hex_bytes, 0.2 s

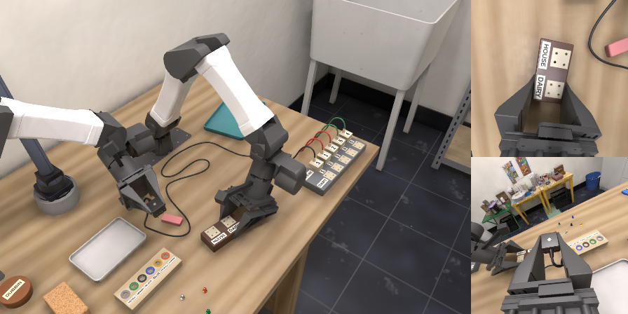R -156 636 549, 63 30 -72, -77 13 -62, 29. L -8 774 600, -30 91 -29, -65 3 76, 50. Camera 789, 1 68 74, 100 -1 0

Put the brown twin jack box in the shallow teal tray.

800800800800800800BE38057FF8028008067F9782
